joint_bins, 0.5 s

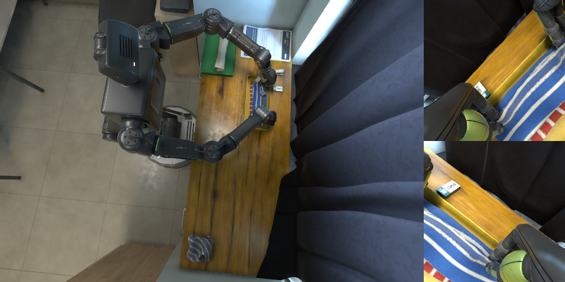R joints 77 6 -86 52 -111 60 -134, 616 21 797, -26 15 -95, 96 13 -25, 0, tips 15 41 125, 19 52 126, 4 48 124, -13 48 122, -28 51 109. L joints 78 35 -87 69 74 -60 24, 612 212 800, -23 4 -97, -95 22 23, 0, tips 15 -39 125, 20 -50 125, 4 -48 125, -13 -49 122, -28 -51 109. Torso joints 355. Base. Camera 367 -360 1922, -2 20 -98, 100 8 0

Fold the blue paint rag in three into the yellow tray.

128 128 128 128 128 128 128 15 127 117 131 129 138 130 128 134 129 128 133 128 128 131 128 128 128 128 128 128 128 128 15 126 139 130 128 120 128 128 121 128 128 124 128 128 123 127 128 128 128 128
